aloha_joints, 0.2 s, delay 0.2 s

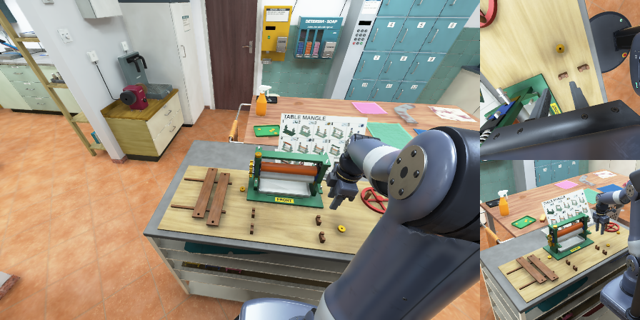R joints 15 21 93 1 66 -100, 445 -99 144, 0 1 -100, -100 10 0, 39. Torso joints 488. Base. Camera 24 165 662, 75 10 -66, 14 -99 0
[0.260, 0.371, 1.624, 0.013, 1.150, -1.739, 0.36, 0.488, 0.000, 0.000, 0.000]

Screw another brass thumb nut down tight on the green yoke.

[0.427, 0.443, 1.713, -0.002, 0.987, -2.404, 0.36, 0.488, 0.000, 0.000, 0.000]
